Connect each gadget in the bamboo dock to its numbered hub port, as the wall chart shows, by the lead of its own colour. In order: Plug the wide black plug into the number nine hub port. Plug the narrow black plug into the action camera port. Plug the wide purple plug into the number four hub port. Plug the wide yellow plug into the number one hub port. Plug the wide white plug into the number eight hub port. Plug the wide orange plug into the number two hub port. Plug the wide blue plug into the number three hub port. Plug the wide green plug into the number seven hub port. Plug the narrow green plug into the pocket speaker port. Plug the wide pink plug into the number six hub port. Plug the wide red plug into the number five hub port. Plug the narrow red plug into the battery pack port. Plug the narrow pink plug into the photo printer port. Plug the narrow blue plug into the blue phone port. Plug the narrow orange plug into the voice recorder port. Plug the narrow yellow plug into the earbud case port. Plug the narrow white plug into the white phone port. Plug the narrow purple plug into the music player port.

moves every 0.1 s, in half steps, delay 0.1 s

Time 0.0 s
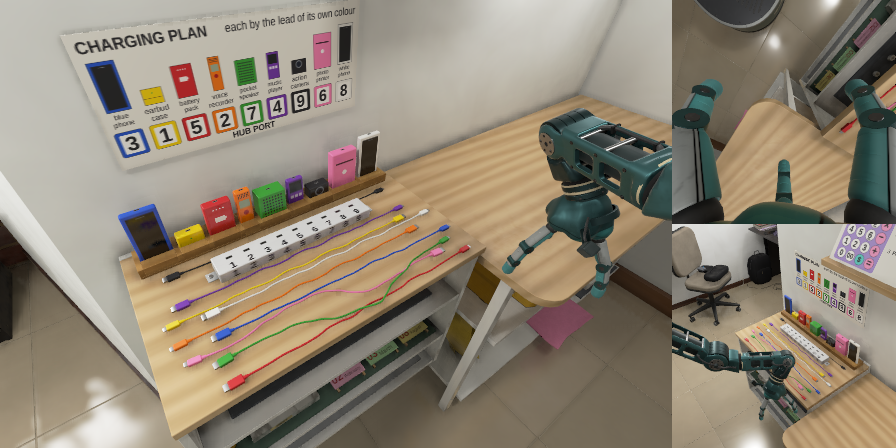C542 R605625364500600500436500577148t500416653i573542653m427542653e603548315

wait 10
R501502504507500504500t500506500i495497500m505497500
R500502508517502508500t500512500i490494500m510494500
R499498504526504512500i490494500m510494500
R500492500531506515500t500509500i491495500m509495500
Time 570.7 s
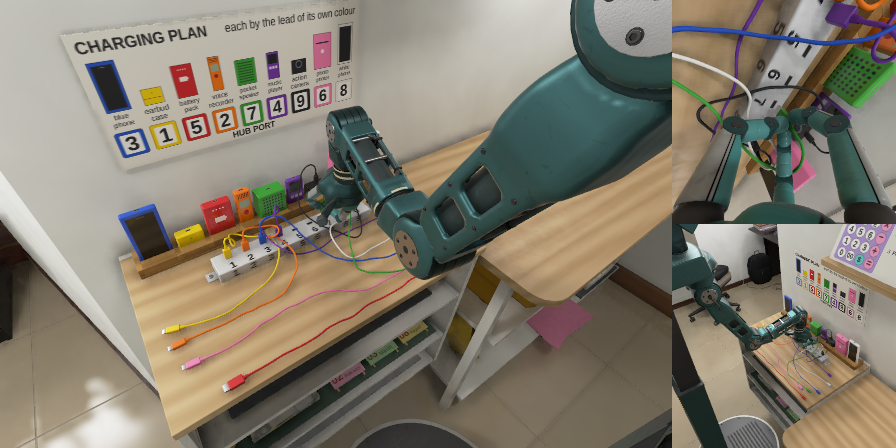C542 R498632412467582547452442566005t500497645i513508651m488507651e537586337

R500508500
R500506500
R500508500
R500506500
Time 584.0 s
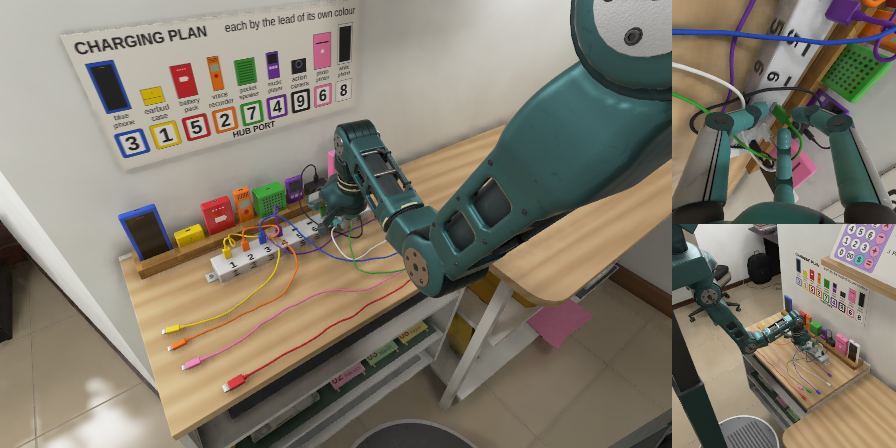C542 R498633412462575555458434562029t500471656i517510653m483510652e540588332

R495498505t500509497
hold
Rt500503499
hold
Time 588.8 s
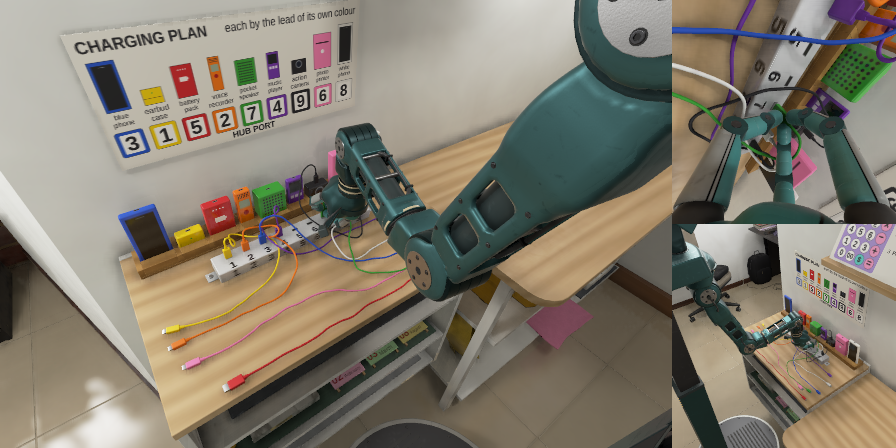C542 R499634412462573556458432560007t500489652i510506653m490506652e541589331

R500514500
hold
hold
R500508500t500494500i501501499m498501499
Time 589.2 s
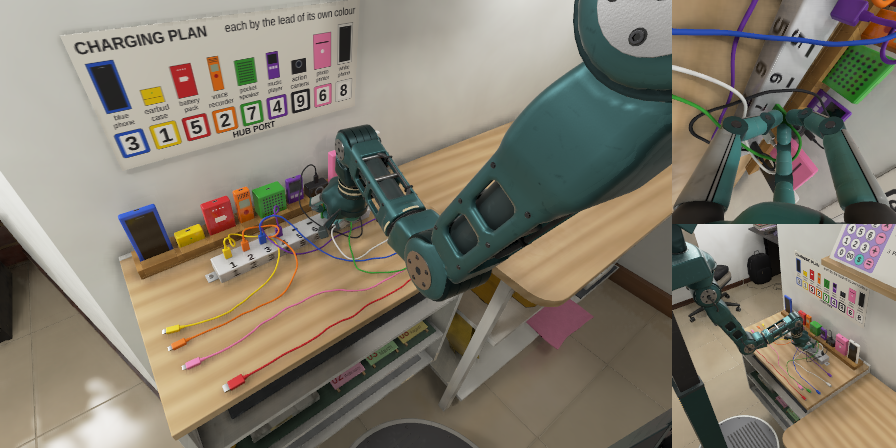C542 R499635412462573556458432560007t500489652i510506653m490506653e541589331

R500504500t500492500i504502499m496503499
R500500500i505503499m495503499
R498494500i505503499m495503500
R499492502i504502500
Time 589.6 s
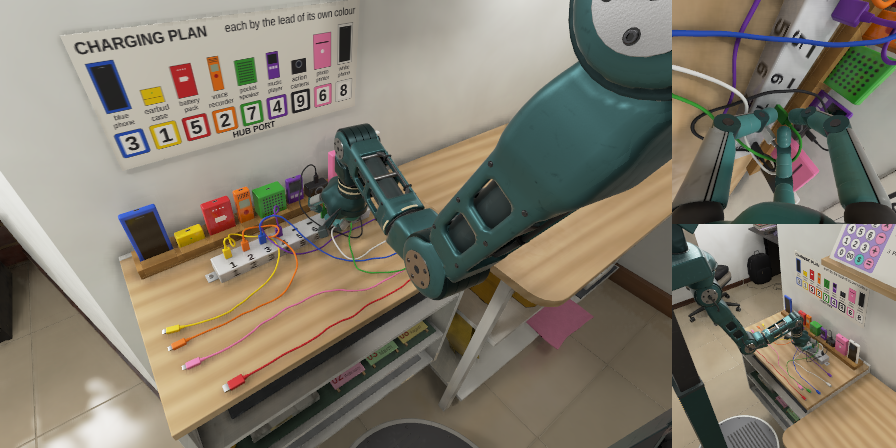C542 R499635412462574555458433561017t500482652i514508652m486508651e541589331

R500492502i502501501m498501501
hold
hold
hold
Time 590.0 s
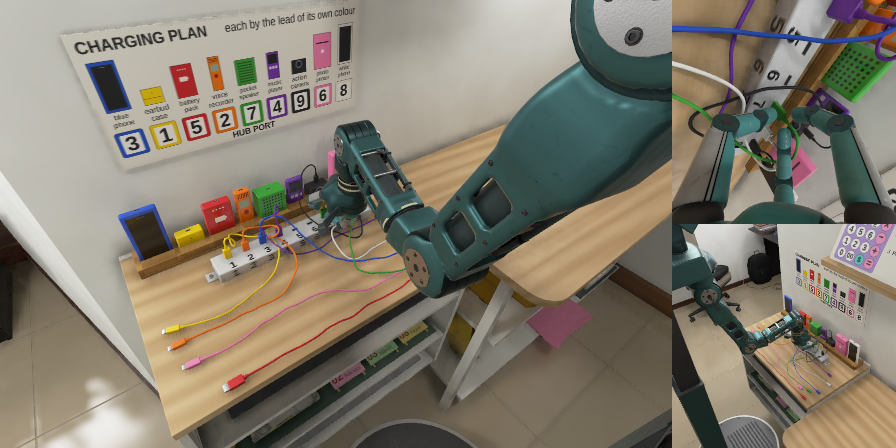C542 R499633412462574555458433561022t500481652i517510652m483510652e540588332

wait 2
R500500498
hold
R501498498
R508486490502500501500
R513474480505500503500
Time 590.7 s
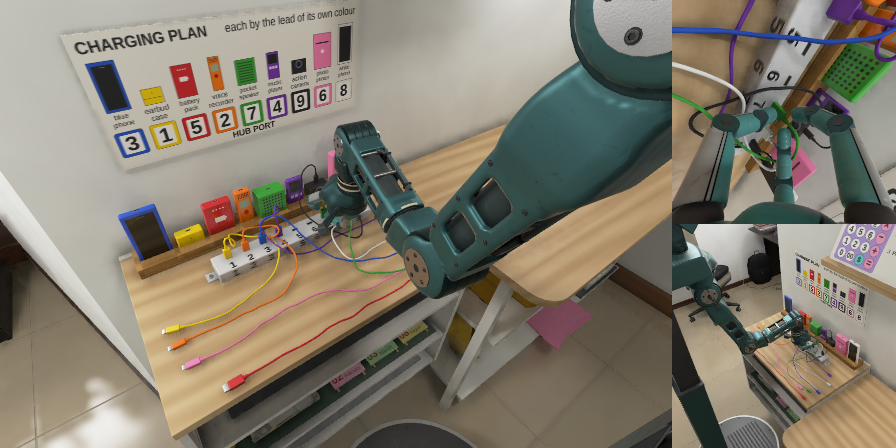C542 R499633412462574555458433561022t500481652i517510652m483510652e541588331

R523458467505500505500
R529446460507498502500
R531448459513492493500
R532460463519482479500
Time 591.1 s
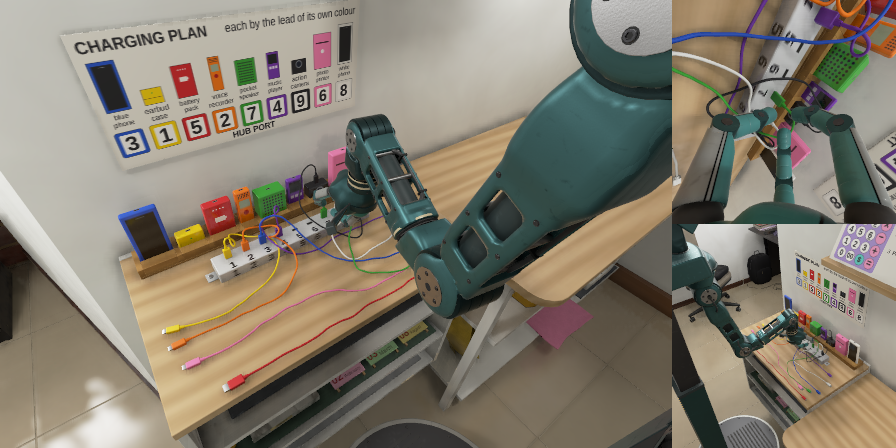C542 R503624405460571558459430558022t500481652i517510652m483510652e544591325

R534474471521474468500
R536486478519470460500
R541494483515470455500
R546496484511472454500
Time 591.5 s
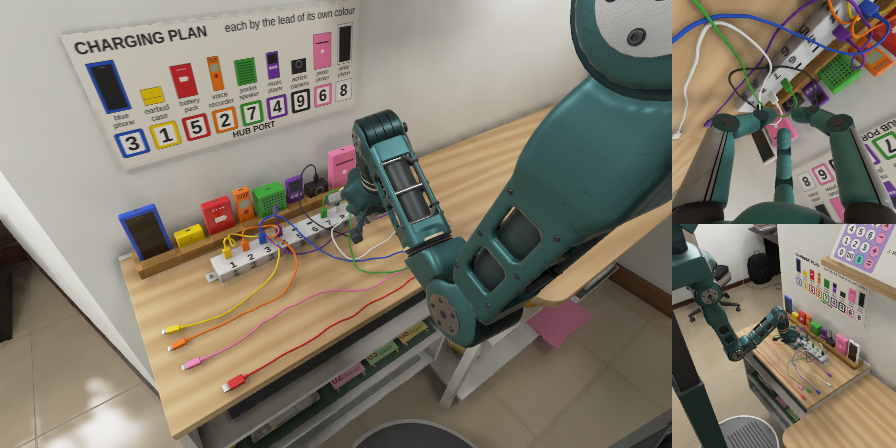C542 R512618398466571561431437536022t500481652i517510652m483510652e548593315

R550500485507472453500
R552502485502472450500
R554506484497474449500
R554508486495476450500
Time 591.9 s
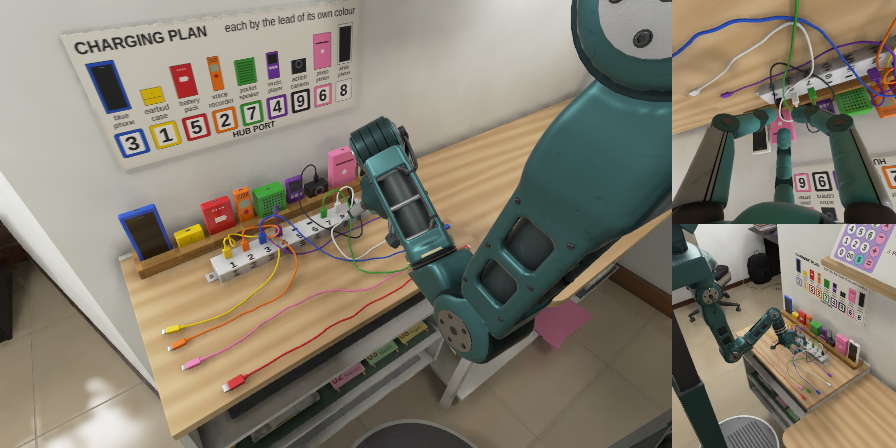C542 R522618395479578559410461518022t500481652i517510652m483510652e549593312

R555510488493478450500
R553512489493478448500
R551514491491478449500
R552516493489480449500
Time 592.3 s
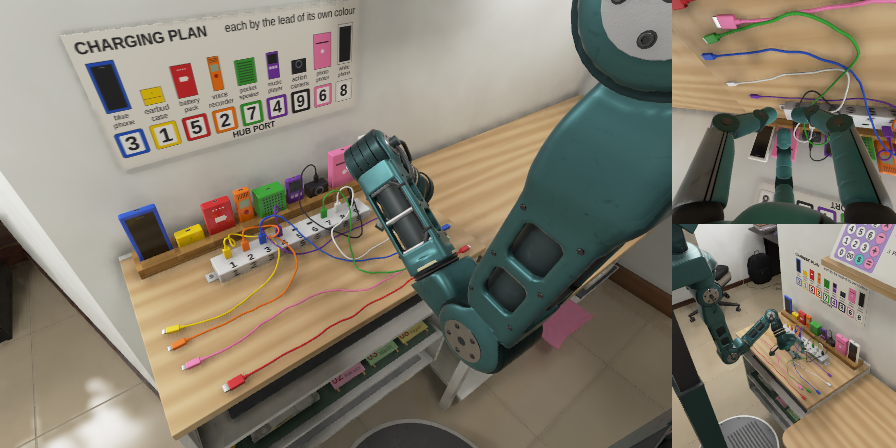C542 R536620392503585552400504499022t500481652i517510652m483510652e551593309

R551518497489480449500
R549522498491478449500
R546524501491478449500
R544526503490478451500
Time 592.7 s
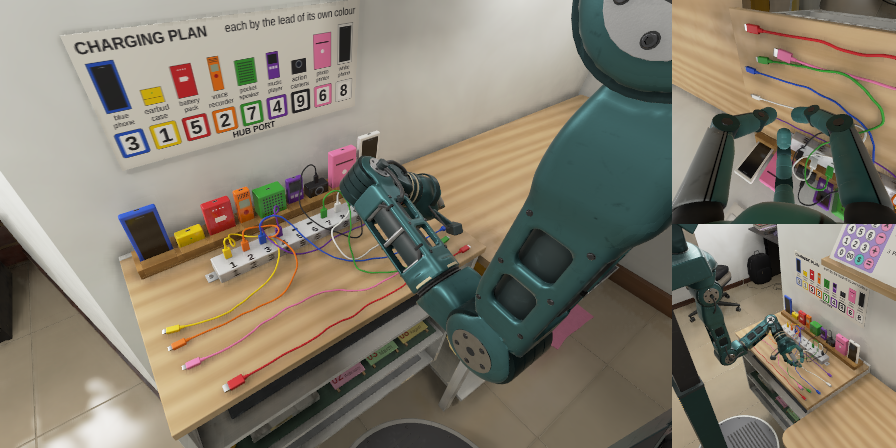C542 R546624391525584548408536484022t500481652i517510652m483510652e552594307

R540530504490478451500
R534534506490478453500
R527532510490480459500
R521528509492482469500
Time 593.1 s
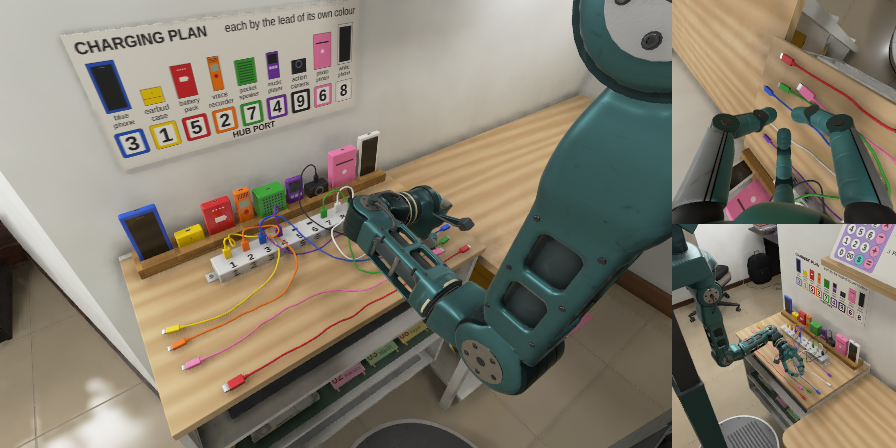C542 R556630392547575547431564466022t500481652i517510652m483510652e554594304

R515522509494486477500
R510518506498492484500
R505510503500496492500
hold
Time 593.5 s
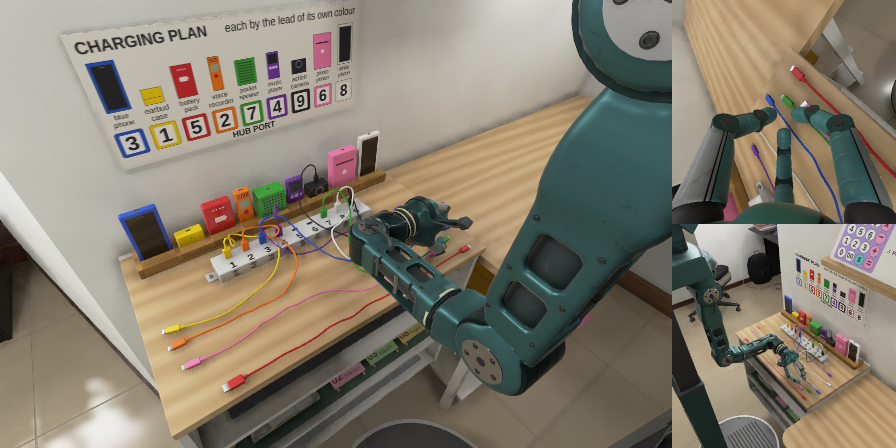C542 R560635394556567549449574457022t500481652i517510652m483510652e554594304

hold
hold
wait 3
R508504506
R516510513
